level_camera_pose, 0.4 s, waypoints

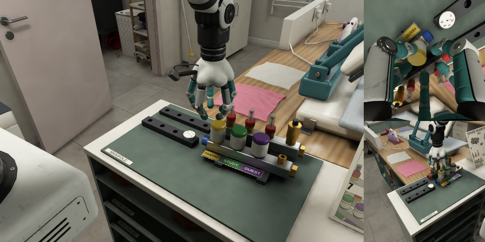R 67 386 616, 0 100 0, 61 0 79, 46, tips 0 -31 146, 29 -9 145, 18 24 145, -18 26 146, -29 -9 146. Base. Camera 538, -2 56 83, 100 3 0
R517596404500600500561500579046t500500500i500500500m500500500r500500500l500500500 B500500500

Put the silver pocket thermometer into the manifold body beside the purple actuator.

R504602412500600500492500600050t500498501i502500501m501502501r499501501l499499501
